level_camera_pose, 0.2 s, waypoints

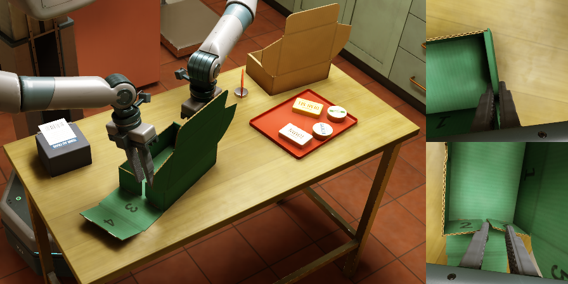R -112 1068 1067, 24 96 -14, 78 -27 -56, 31. L 26 1095 1248, 0 100 0, 57 0 82, 8. Base. Camera 1148, 4 66 75, 100 -6 0
R472767517524596486578473444031 L507774562500600500557500582008 B500500500

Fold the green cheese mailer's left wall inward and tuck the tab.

R470772516521597487579476443034 L507776562500600499557500582005
